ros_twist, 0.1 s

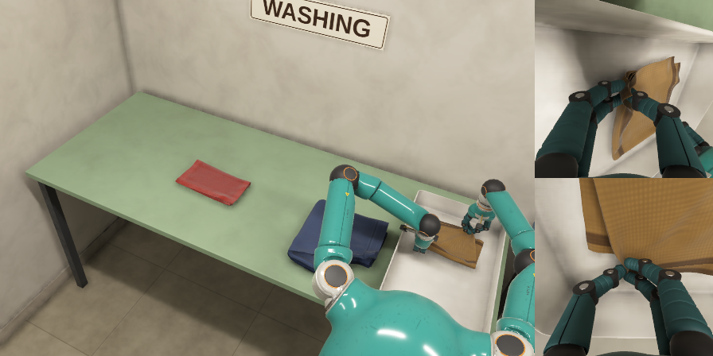R 718 -104 28, 15 0 -99, -9 100 -1, 0, tips 0 -5 147, 12 9 146, -12 6 148. L 554 47 34, 51 0 -86, 86 1 51, 0, tips 0 8 145, 12 -6 145, -12 -5 147. Base. Camera -712 51 1297, 68 33 -66, 47 -88 3

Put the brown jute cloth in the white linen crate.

right_twist: {linear: {x: -0.012, y: -0.013, z: 0.052}, angular: {x: 0.01, y: -0.13, z: 0.00}}
right_gripper: {position: 0.000}
right_thumb: {thumb_x: 0.000, thumb_y: 0.000, thumb_z: 0.000}
right_index: {index_x: 0.000, index_y: 0.000, index_z: 0.000}
right_middle: {middle_x: 0.000, middle_y: 0.000, middle_z: 0.000}
left_twist: {linear: {x: 0.000, y: 0.000, z: 0.000}, angular: {x: 0.00, y: 0.00, z: 0.00}}
left_gripper: {position: 0.000}
left_thumb: {thumb_x: 0.000, thumb_y: 0.000, thumb_z: 0.000}
left_index: {index_x: 0.000, index_y: 0.000, index_z: 0.000}
left_middle: {middle_x: 0.000, middle_y: 0.000, middle_z: 0.000}
cmd_vel: {linear: {x: 0.000, y: 0.000}, angular: {z: 0.00}}
